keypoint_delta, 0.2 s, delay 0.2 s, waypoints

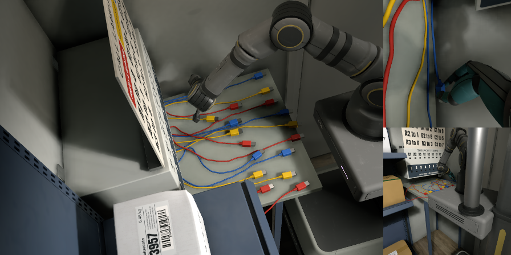R -119 1009 788, 40 81 43, -65 -9 76, 4, tips 13 28 104, 13 53 105, 6 36 54. Base. Camera 1883, -14 84 53, 99 17 0

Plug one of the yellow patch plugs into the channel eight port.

R555512509516498479529499477t500501500i500499500m500500500 B501500500
